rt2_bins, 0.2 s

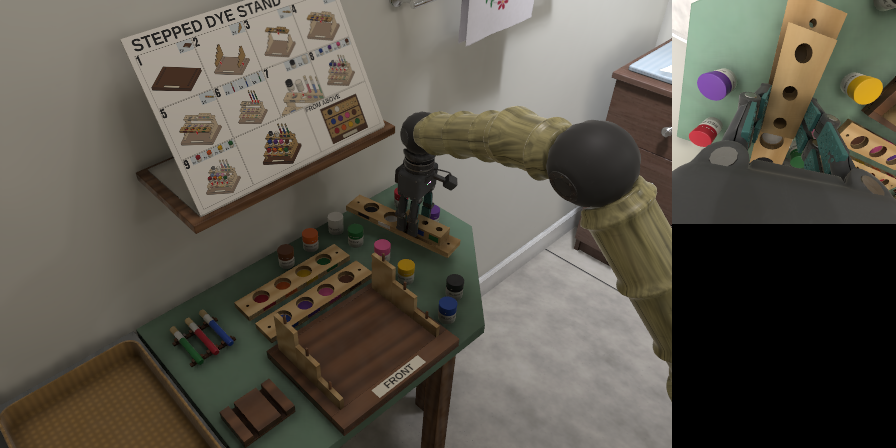R 756 -500 80, 4 1 -100, 12 99 1, 42. Base. Camera 315 522 976, 42 -65 -63, -86 -51 -4

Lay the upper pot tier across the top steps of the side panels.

0 125 150 146 128 121 160 183 128 128 128
